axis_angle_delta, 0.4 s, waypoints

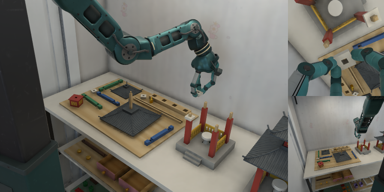R 492 -334 221, 1 2 -100, -23 97 2, 16, tips 0 -6 153, 32 18 152, -6 3 154. Base. Camera -465 -523 732, 79 36 -50, 42 -91 2

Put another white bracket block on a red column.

position: 2.0 -3.0 0.3; rotation: -0.83 -0.53 -0.15 0.4; gripper: 0.3; thumb: 0.0 1.3 -0.7; index: -1.3 -0.7 -0.4; middle: 1.6 -1.0 -1.1
base: 0.0 0.0 0.0
